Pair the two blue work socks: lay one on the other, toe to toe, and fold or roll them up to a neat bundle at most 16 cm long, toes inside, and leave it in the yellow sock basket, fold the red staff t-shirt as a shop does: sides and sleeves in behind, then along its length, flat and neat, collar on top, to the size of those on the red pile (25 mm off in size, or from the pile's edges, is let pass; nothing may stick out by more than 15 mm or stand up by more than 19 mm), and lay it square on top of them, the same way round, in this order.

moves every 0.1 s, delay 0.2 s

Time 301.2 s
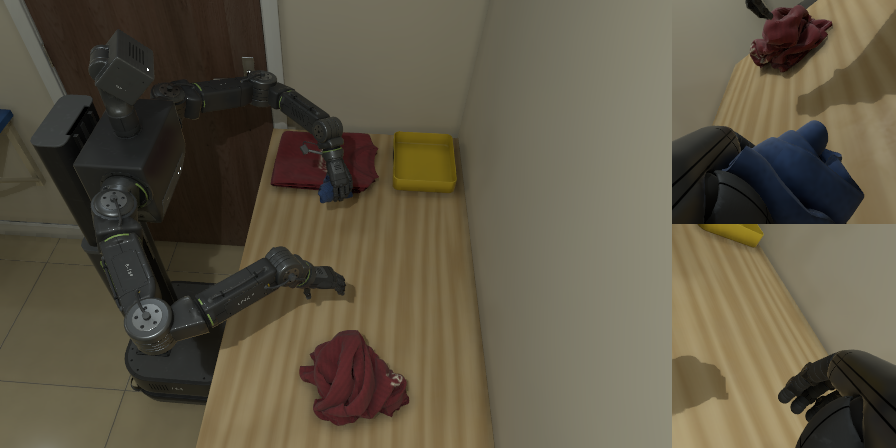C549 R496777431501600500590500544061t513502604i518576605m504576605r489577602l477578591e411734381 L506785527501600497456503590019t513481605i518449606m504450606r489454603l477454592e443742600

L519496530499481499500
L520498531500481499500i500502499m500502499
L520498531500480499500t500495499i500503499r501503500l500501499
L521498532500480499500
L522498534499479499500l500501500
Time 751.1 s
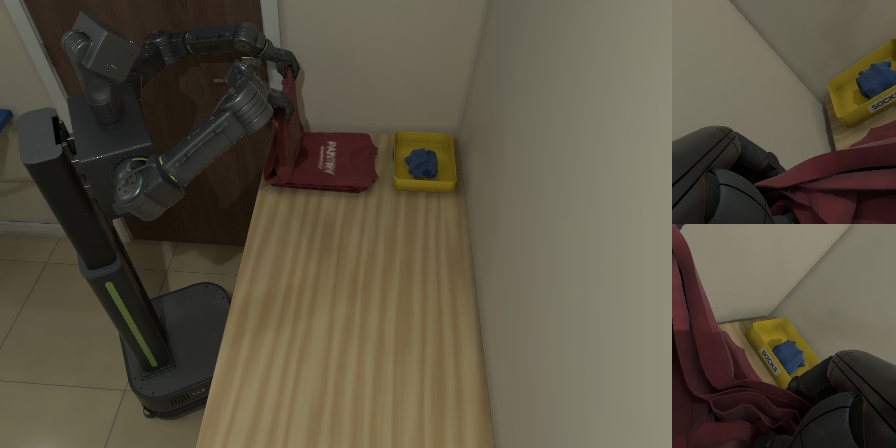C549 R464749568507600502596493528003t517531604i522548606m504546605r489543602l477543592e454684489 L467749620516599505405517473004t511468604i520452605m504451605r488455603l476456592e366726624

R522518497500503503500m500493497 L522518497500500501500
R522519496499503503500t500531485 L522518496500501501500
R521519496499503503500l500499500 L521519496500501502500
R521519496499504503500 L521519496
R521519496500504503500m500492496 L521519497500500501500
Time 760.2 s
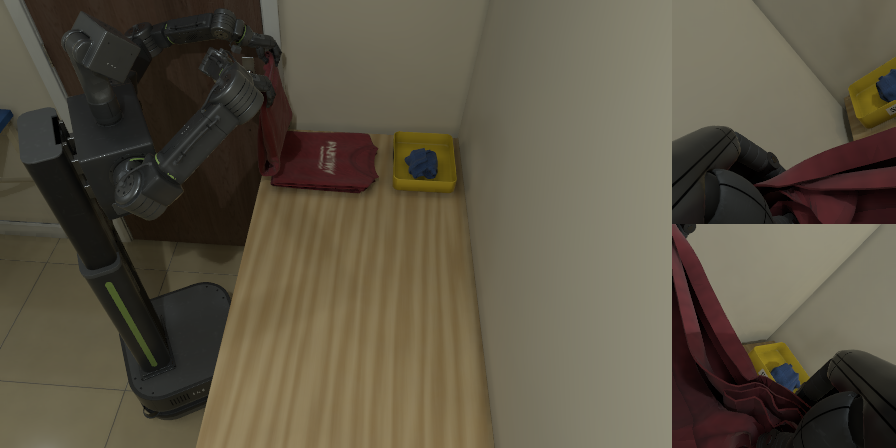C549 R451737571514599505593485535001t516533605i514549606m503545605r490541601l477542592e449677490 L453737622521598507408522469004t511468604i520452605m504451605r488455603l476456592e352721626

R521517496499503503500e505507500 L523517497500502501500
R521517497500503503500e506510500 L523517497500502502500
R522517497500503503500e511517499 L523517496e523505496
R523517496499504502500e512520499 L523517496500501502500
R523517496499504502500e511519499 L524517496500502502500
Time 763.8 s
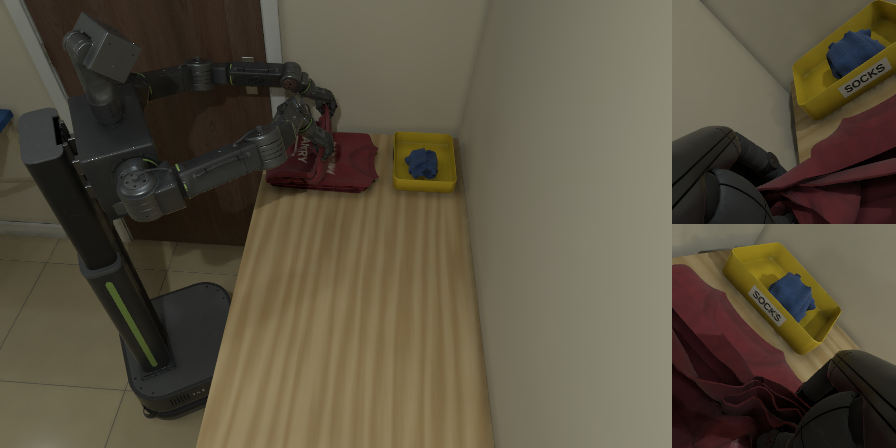C549 R492785568493600500600507503002t516533605i514549606m503546605r490541601l477542592e459717494 L496785619512599502403512478004t511469604i520452605m504451605r488455603l476456592e393739609

Re499506500
R499500498
R499500498
hold
L499499499
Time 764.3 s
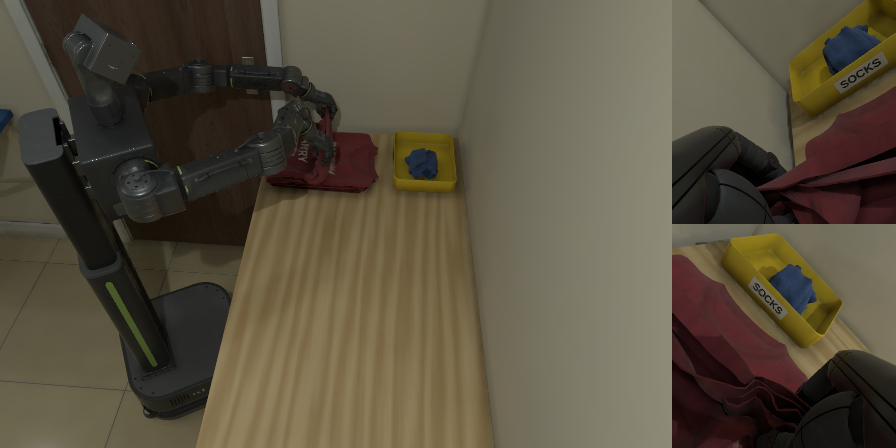C549 R492787568493600500600507501002t516533605i514549606m503546605r490541601l477542592e459720494 L496787618512599502403512478004t511469604i520452605m504451605r488455603l476456592e393740609

B501499500
B508495500
B520489500
L503500498501500500500 B531483500
L505502498 B536480500
B534481500
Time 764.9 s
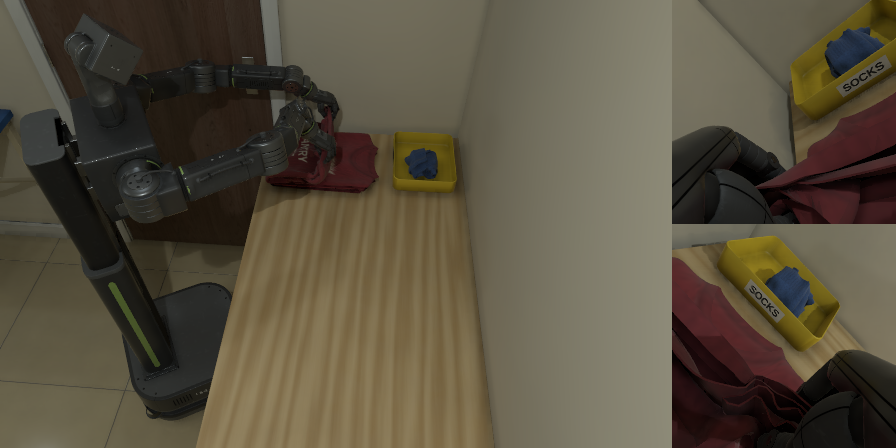C549 R500787567494600500600506501002t516533605i514549606m503546605r490541601l477542592e468720494 L504787618512599502403512478004t511469604i520452605m504451605r488455603l476456592e402740608

B525486500
B512493500
hold
hold
hold
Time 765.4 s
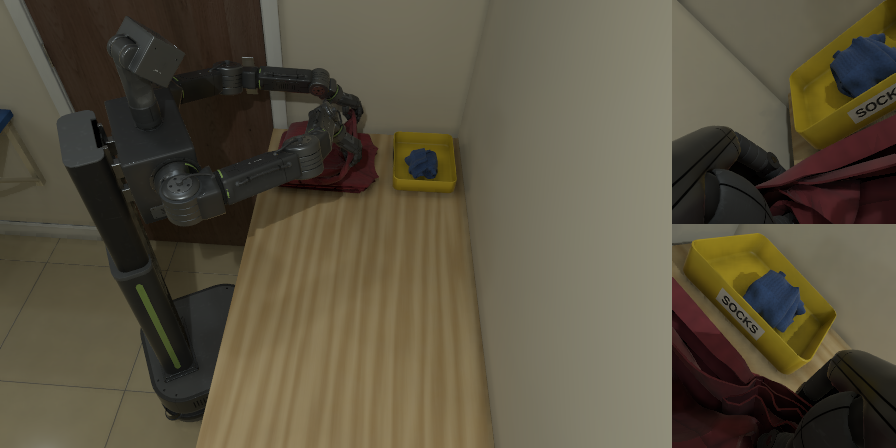C549 R514788566493600500600507501002t516533605i514549606m503546605r490541601l477542592e480719492 L518788617512599503403512478004t511469604i520452605m504451605r488455603l476456592e413740608

hold
hold
hold
hold
hold
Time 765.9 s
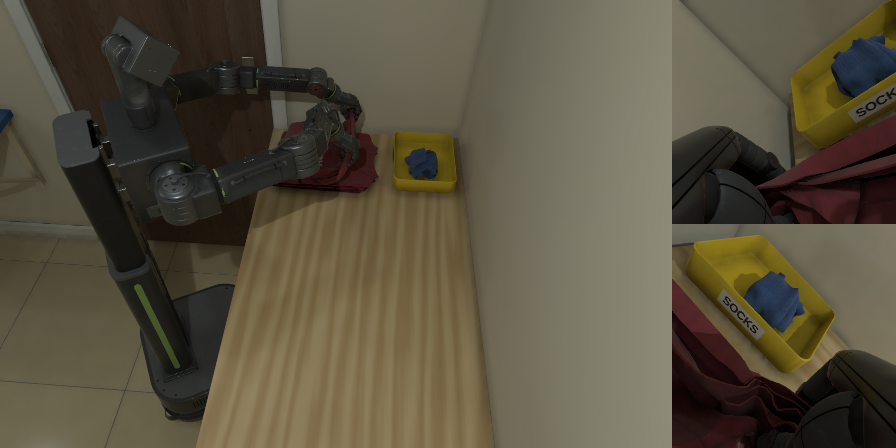C549 R514788566493600500600507501002t516533605i514549606m503546605r490541601l477542592e480720493 L517788617512599503403512478004t511469604i520452605m504451605r488455603l476456592e414740607

hold
hold
hold
hold
hold
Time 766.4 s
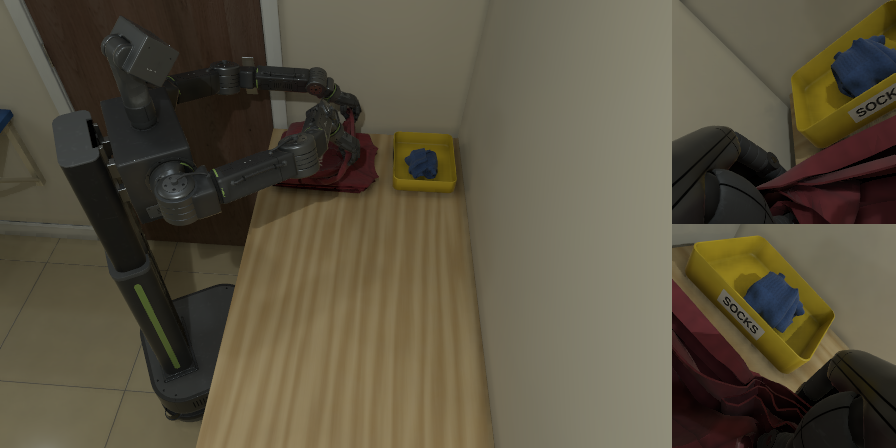C549 R513787566493600500600507501002t516533605i514549606m503546605r490541601l477542592e480720493 L517787617512599503403512478004t511469604i520452605m504451605r488455603l476456592e414740607

R496492499500499499500e500493501 L495491499e499494500
R492484499500498498500 L492483499e494489505
R489475499500497497500 L488475499500499499500
R486470499500497497500e501476497 L485471500
R484466499500497497500e499468498 L484466500500499499500
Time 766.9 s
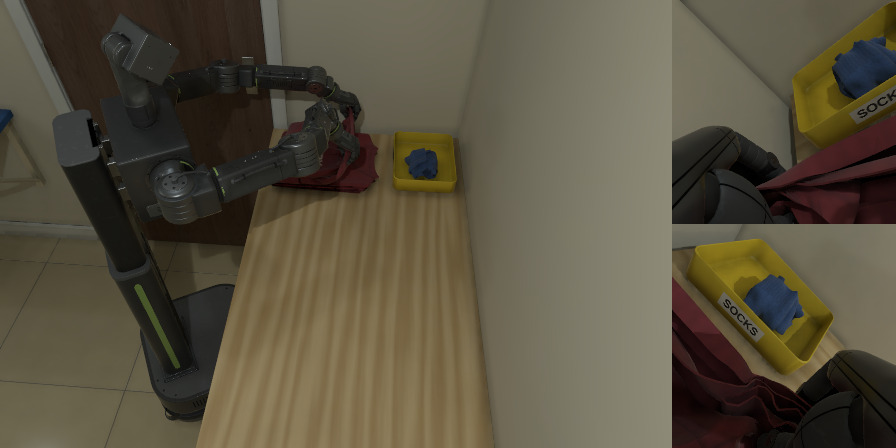C549 R512784566495600500600505503002t516533605i514549606m503546605r490541601l477542592e480716492 L515784617512599503403513478004t511469604i520452605m504451605r488455603l476456592e412737609

R483464500500496497500e496462499 L483463500500499499500
R482462499500496497500e495462499 L482461500500498499500
R481461499500495496500e494464498 L480460500500498499500
R480461499500495496500e491463500 L479461500500498499500
R480463499500495496500e490465499 L479462500501499498500
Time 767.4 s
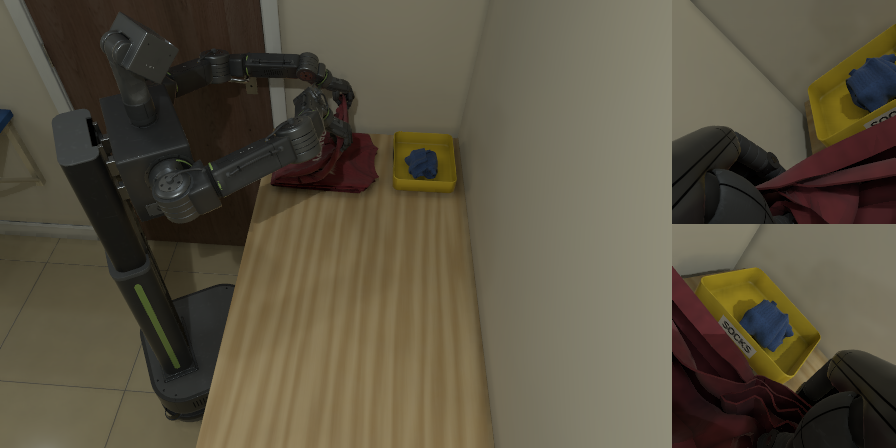C549 R505768567500600500600500509002t516533605i514549606m503546605r490541601l477542592e479701491 L508768618514599504404515476004t511469604i520452605m504451605r488455603l476456592e404732615

R479464500500495497500e490469498 L478463500501498498500
R478465500500495497500e489471498 L476464500500498498500
R476466500500495497500e489473497 L474465500500498498500
R474466499501494497500e489474497 L473465500500497498500
R472466499501494497500 L472465500501497497500
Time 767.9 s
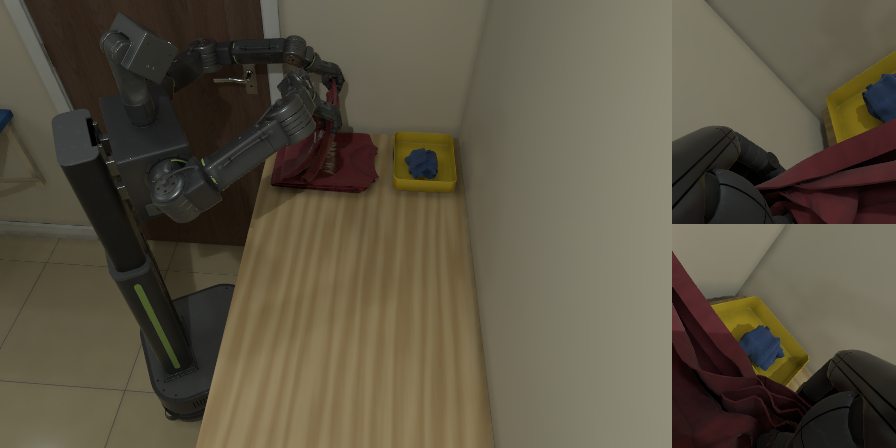C549 R497755567506600501599494516001t516533605i514549606m503546605r490541601l477542592e475686490 L500755618517598505405517474004t511468604i520452605m504451605r488455603l476456592e395727620

R472467499501494496500 L471466499501497497500
R474469499501494496500e487477498 L472468499501497497500
R476472499500494497500e486478498 L474470499501497498500
R477474499500494497500 L476473499501496498500
R479476498500495497500 L477476499501496498500
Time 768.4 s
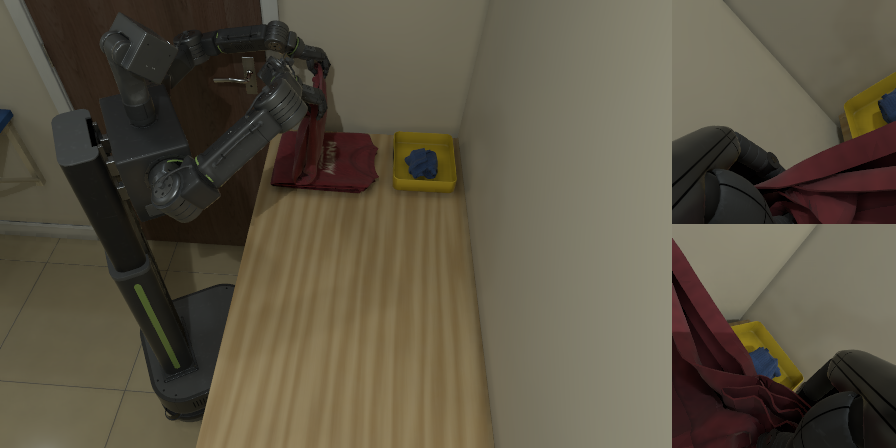C549 R485740567511599503596488526001t517533604i514549606m503546605r490541601l477542592e470676488 L487740618521597507407522470004t511468604i520452605m504451605r488455603l476456592e385722623

R480478498501495497500 L479477499501497498500
R482480498501495497500e489484496 L480479498500497498500
R484482498501495498500e489484496 L482481498500497499500
R486485498501496498500 L485484498500497499500
R491490498 L490489499
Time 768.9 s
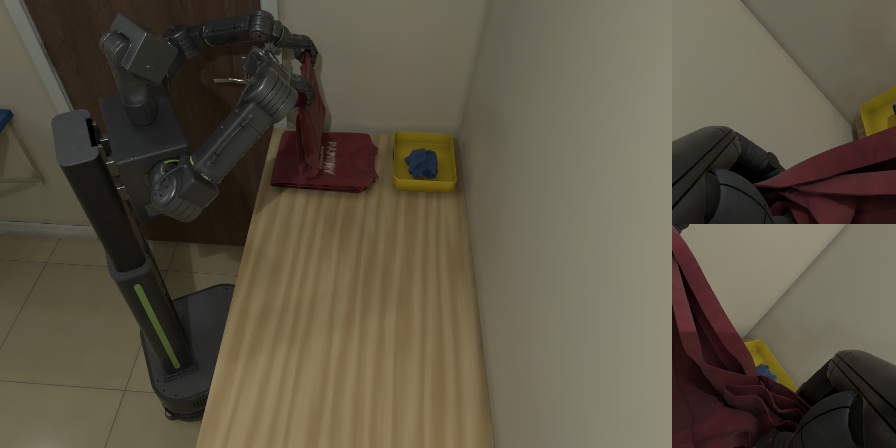C549 R477731567516599505593484533001t517534604i514549606m503546605r490541601l477542592e465668486 L479731618524597509410526465004t511468604i520452605m504451605r488455603l476456592e378719624

R495494498
R499498498500499500500
hold
hold
hold
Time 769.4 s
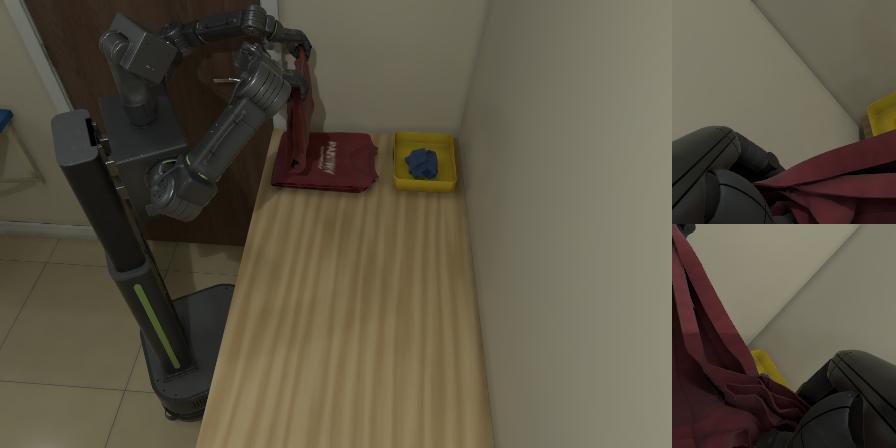C549 R475729567516598506592482535001t517534604i514549606m503546605r490541601l477542592e464667485 L477729618524597510410526464004t510468604i520452605m504451605r488455603l476456592e376718625

hold
B498501500
R499499498 B489505500
B477511500
B465517500
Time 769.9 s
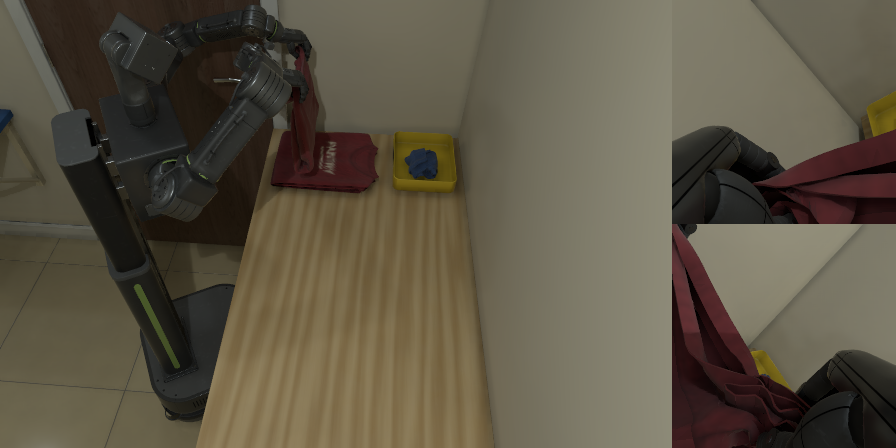C549 R474729567516599506592483535001t517534604i514549606m503546605r490541601l477542592e462667485 L476729618523597509410525464004t511468604i520452605m504451605r488455603l476456592e374718625

B455522500
B448525500
B445527499
B446526499
B451524500
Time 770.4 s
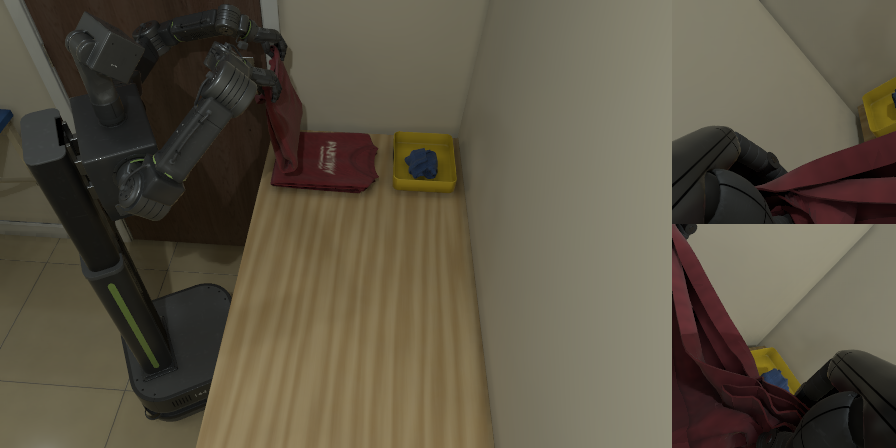C549 R448728568517598506592482535001t517534604i514549606m503546605r490541601l477542592e435666485 L450728619524597510411526464004t511468604i520452605m504451605r488455603l476456592e347718625

L502500498501500500500 B458520500
B468516500
B480510500
B492504500
hold
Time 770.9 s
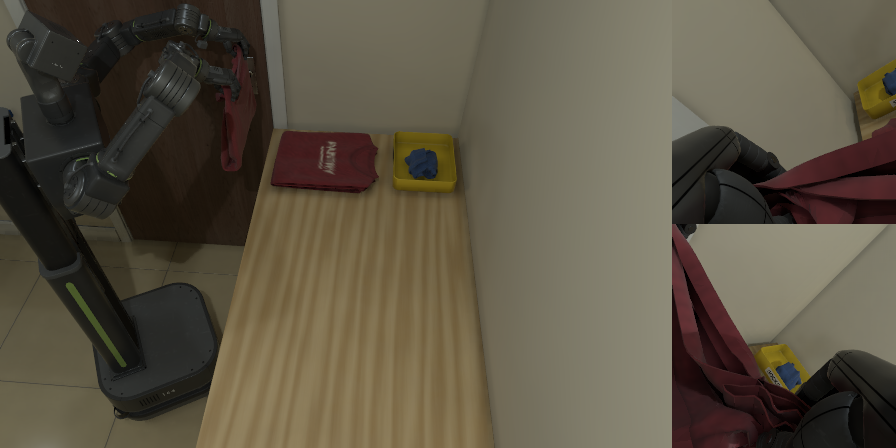C549 R423728568517598506592482535001t517534604i514549606m503546605r490541601l477542592e413667486 L425728619524596510410526464004t511468604i520452605m504451605r488455603l476456592e325718626

hold
hold
hold
hold
hold
